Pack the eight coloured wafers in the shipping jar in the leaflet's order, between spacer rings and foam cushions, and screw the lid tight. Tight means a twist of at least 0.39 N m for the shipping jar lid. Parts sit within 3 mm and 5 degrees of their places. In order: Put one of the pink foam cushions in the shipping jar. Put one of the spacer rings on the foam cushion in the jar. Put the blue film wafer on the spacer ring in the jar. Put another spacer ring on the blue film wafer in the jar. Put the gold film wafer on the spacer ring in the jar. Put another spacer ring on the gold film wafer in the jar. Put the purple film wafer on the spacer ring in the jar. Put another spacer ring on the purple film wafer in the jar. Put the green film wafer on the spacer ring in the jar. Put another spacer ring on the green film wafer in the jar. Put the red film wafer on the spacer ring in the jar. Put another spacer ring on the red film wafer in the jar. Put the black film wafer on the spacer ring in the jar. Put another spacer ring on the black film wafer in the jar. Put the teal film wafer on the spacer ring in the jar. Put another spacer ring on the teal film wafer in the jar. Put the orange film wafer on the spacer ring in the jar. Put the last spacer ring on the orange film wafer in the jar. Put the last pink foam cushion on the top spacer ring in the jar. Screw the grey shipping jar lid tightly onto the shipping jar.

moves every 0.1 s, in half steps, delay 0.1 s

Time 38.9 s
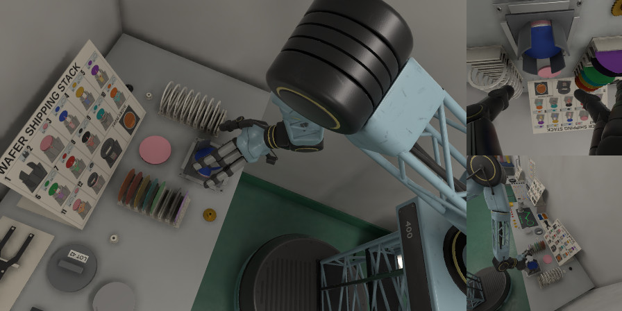C562 R528714367432570520457483411111t500432675i530623658m500566678r470616664e539564313

R502490542429574520500r500506495
R503496547427576521500
R502498549430574521500
R504500553430572521500
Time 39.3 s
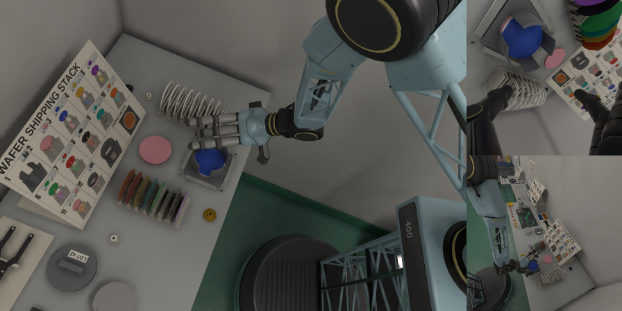C562 R528712375432570521428442463111t500432675i530625657m500566678r470624657e554553331

R504498555430572521500
R507498556430572521500
R506498554431572520500
R503498554433574522500
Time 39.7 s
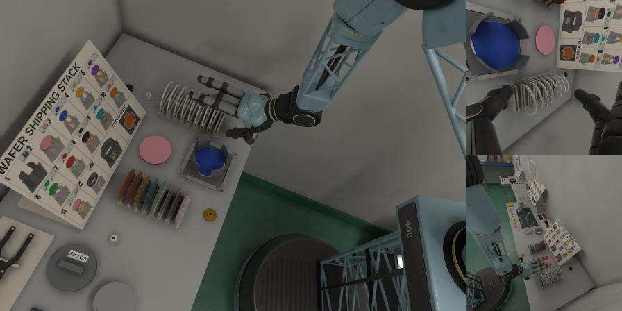C562 R529712386433571522438430535111t500432675i530625657m500567678r470624657e571549350

R504500553431574523500
R505500550431574523500
R507500546429576524500
R504502538430576526500
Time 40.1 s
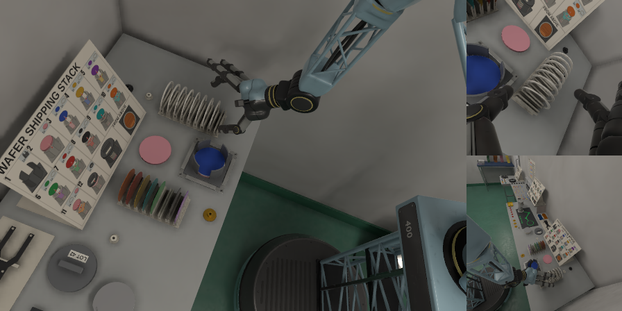C562 R530712397434571523483455588111t500432675i530625657m500567678r470624657e589548365

R504510531438568523500
R501522523452554518500
R501548512469534511500
R499570506485516506500
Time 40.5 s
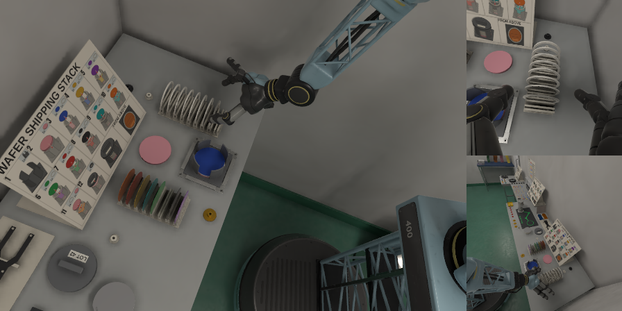C562 R530715403434571524530495595111t500432675i530625657m500567678r470624657e606553377

R501584502495506503500e483576536
R501580502e475574527
R501562497e479558519
R500540500e485538510
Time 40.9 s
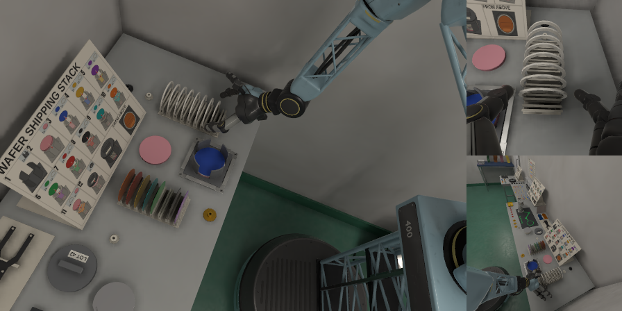C562 R530732404434571524534500594111t500432675i530625657m500567678r470624657e605568384

R502518499500500500500
hold
R500498500
hold
Rt500502500m500498500
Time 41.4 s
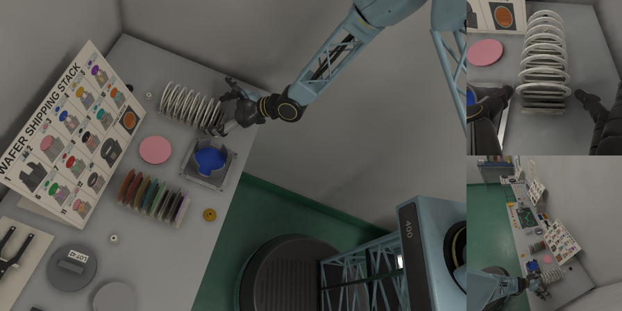C562 R530735404434571524534500594111t500432675i530625657m500567678r470624657e603573386

R500502500t500505500m500494500
R500504500m500491500
Rm500495500
Rt500502500m500495500
Rt500502500
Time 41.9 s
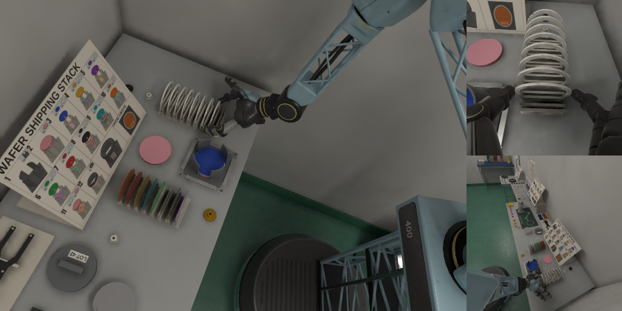C562 R530736404434571524534500594100t500436675i530625657m500559678r470624657e603574386

Rt500503500m500497500
Rt500504500
Rt500505500
Rt500502501i500497502m500496500r500498502
R500498500i500495504m500495500r500495505
R500488500i500493505m500494500r500493506
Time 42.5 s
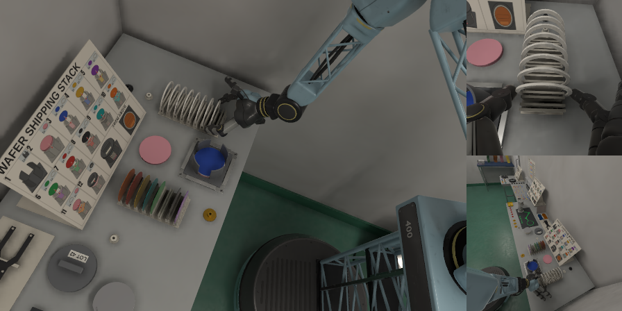C562 R530736404434571524534500594096t500439675i530624658m500558678r470624657e603574386

R500476500t500502500i500495504r500496503
R500456500t500503500i500496504m500496500
R500440500
R499428498i500496503r500504497
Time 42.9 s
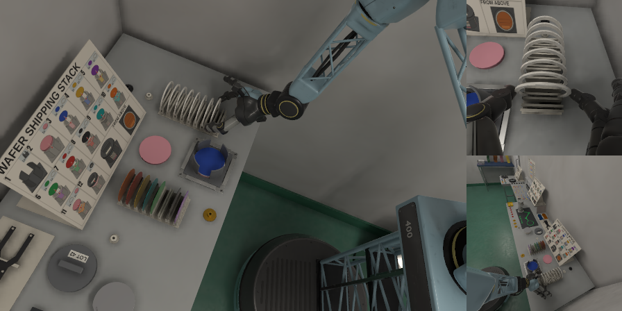C562 R530731404434571524534500594095t500438676i530618663m500556678r470615665e604569385

R501426497503496498500i500500499
R499434491514482493500
R497446485528466488500i500499500
R496468476544448480500
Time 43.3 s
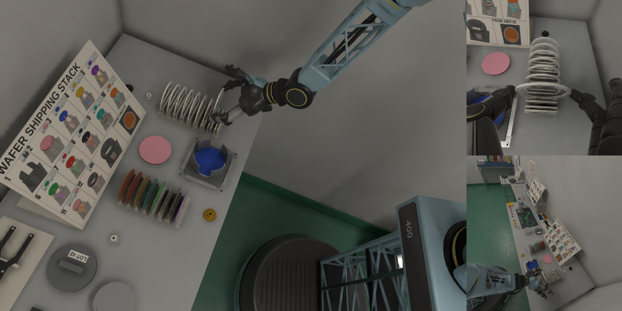C562 R530716403434571524530495595095t500438676i530616664m500556678r470618663e607555378

R495484472555434474500
R494494463560426471500
R496498459561426473500
R496498455558428475500
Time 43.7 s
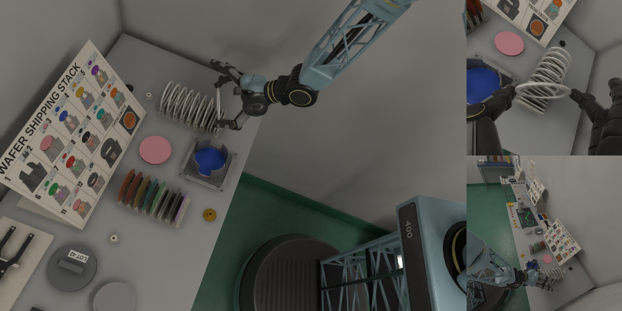C562 R530712397436574522483459590095t500438676i530614665m500556678r470619662e593547366

R496500452555428474500
R495500450555428474500
R496500447558426475500e412498410
R494500446558424475500e414502406
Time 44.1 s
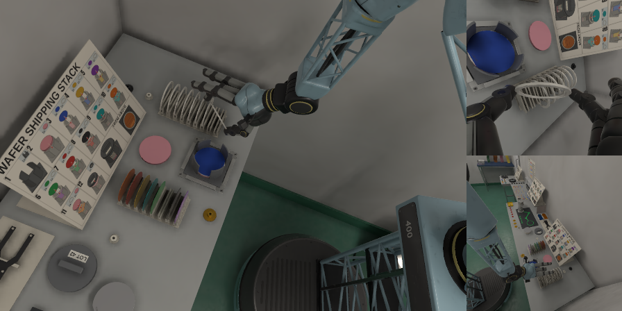C562 R529712388438576519436437545095t500438676i530614665m500556678r470619662e576545351

R494500446556424476500e421504406
R497500449555424477500
R497500449556422476500
R495500450557420478500
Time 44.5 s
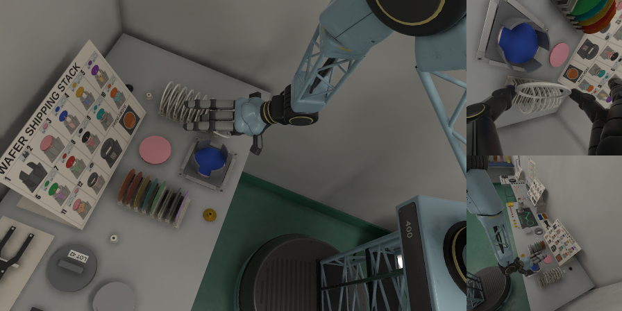C562 R528712377441579517420445477095t500438676i530614665m500556678r470619662e560546333

R496508455557418478500
R499522462556416476500
R499538470550426481500
R497554478539442486500
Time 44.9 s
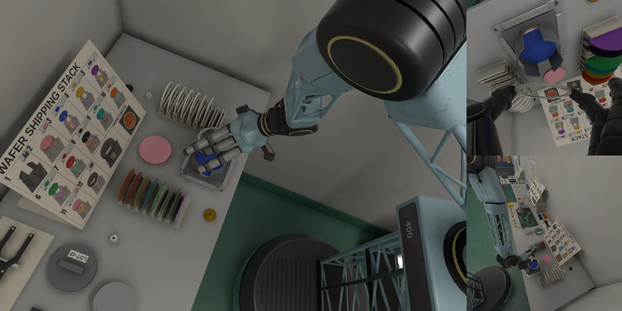C562 R528713367444582515447479418095t500438676i530614665m500556678r470619662e546552313

R498556487523464491500
R501546494511484495500
R502528499504496499500
hold
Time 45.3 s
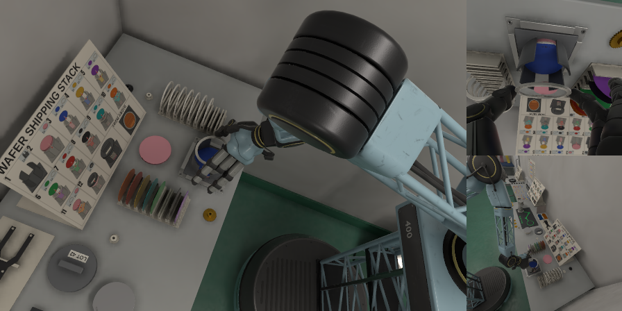C562 R528724364446583515473500404095t500438676i530614665m500556678r470619662e536566305

R500502500
hold
hold
R500502500
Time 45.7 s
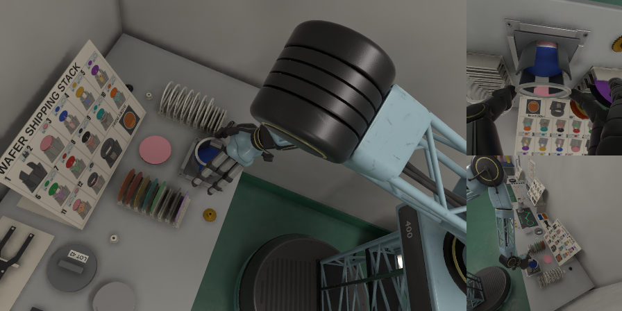C562 R528725364446583515473500404095t500438676i530614665m500556678r470619662e535568305

R500504500
R501510502
R501514502
R500524500
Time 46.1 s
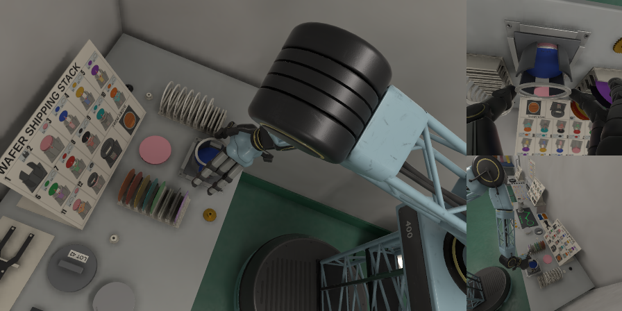C562 R528727364446583515473500404095t500438676i530614665m500556678r470619662e534569305

R500532500
R502542499501500502500
R503546501503500508500
R504548499504500517500
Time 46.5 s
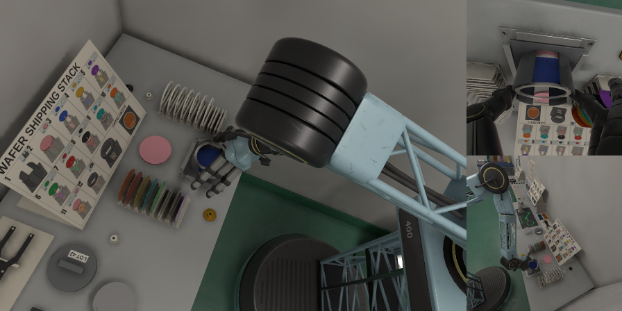C562 R528734364445582515473500404095t500438676i530614665m500556678r470619662e532575306

R504544499507500524500
R504534499507500524500
R504520499505500518500
R502510499
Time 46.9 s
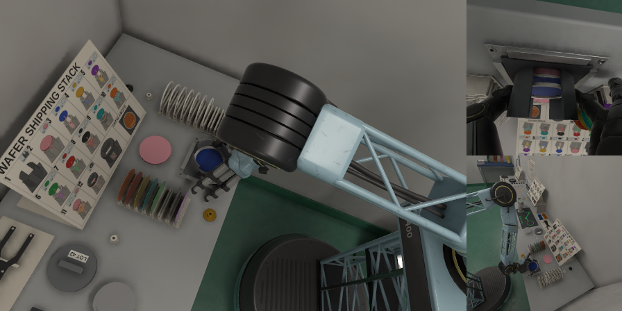C562 R528742364434573519473500404095t500438676i530614665m500556678r470619662e529591311

hold
R500500500501500502500
R500500500
hold
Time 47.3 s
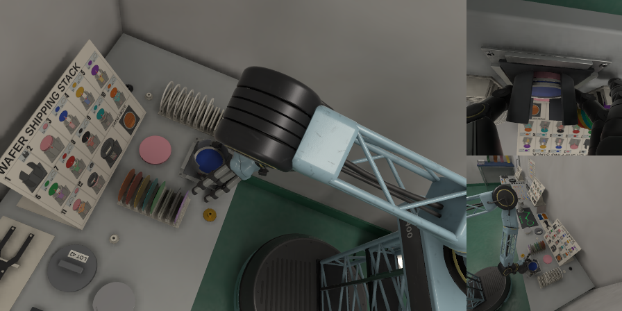C562 R528742364432571519473500404095t500438676i530614665m500556678r470619662e528595313

Rt500501500m500498500
Rt500499500m500501500
R500498500
Rt500499500m500501500
R500490500t500499500m500501500
R500476500t500498500m500502500
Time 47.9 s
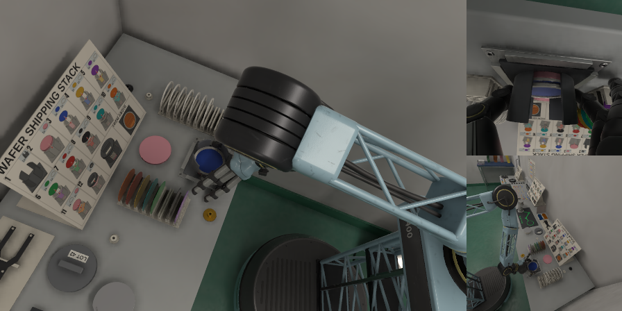C562 R528742364432571519473500404098t500437676i530614665m500558678r470619662e528595313

R500446500t500495500i500501499m500506500r500501499
R502416499t500493500i500506496m500508500r500503497
R498396497496504501500t500496500i500508495m500507500r500505496e522396473
R493390497488510503500i500507495r500505496e528390466
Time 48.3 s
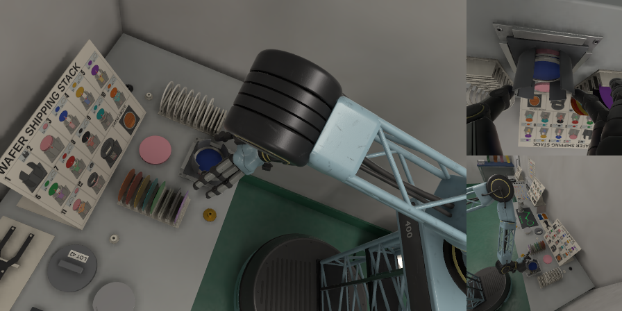C562 R528729364432570520473500404109t500432676i530617663m500564678r470618663e530584311

R484404491476526507500i500505496
R477426487459544511500r500504496
R467452479442560515500r500503497
R456476474431572520500
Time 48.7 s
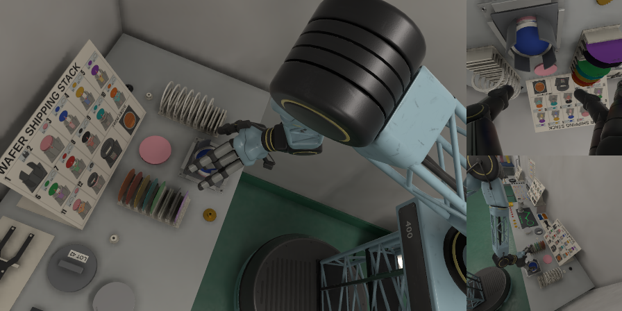C562 R525711362432571520452478415111t500432676i530624657m500566678r470623659e538561307

R443492466425578522500
R434498460424580523500
R431498455424580523500
R430498454424580523500
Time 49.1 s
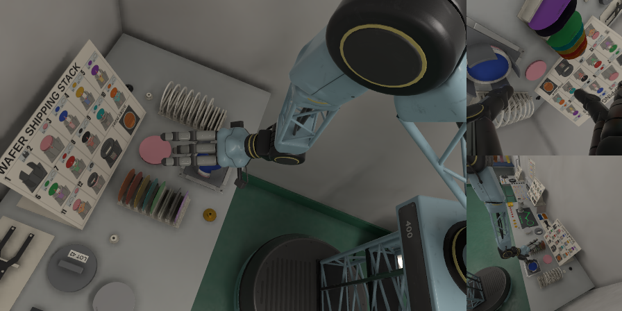C562 R513710355433571522426437477111t500432676i530624657m500566678r470625657e549548316

R428498455424580523500
R428498455425580525500
R431498455425580525500
R432500454425580525500
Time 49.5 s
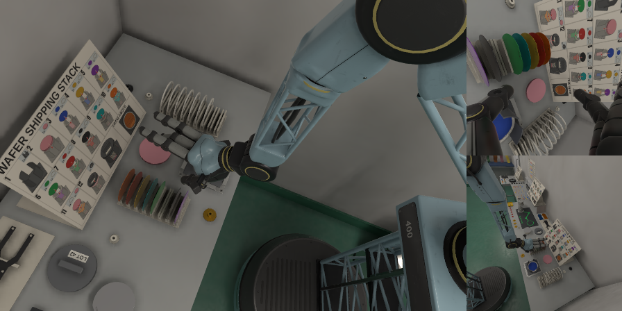C562 R497709345433571523448434554111t500432676i530624657m500566678r470625657e555545324

R439500460426578526500
R445500465426578526500
R456510472432572525500
R465522478444562521500
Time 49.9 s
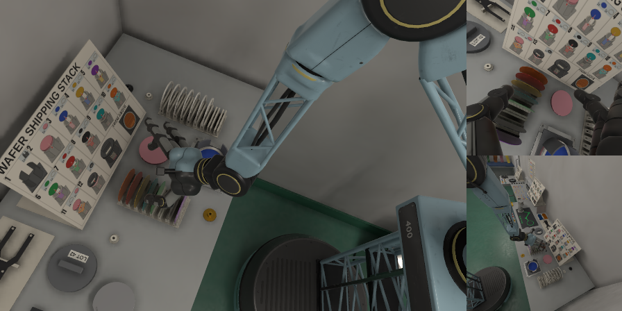C562 R485710337434571524504472596111t500432676i530624657m500566678r470625657e559548334

R477546484460546515500
R486570490475526510500
R495586496487512506500
R500590500
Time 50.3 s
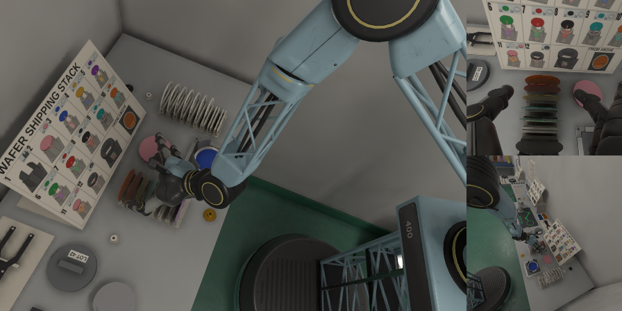C562 R480721334435572525534499594111t500432676i530624657m500566678r470625657e557560345

R502576499
R502554499
R500530500
hold
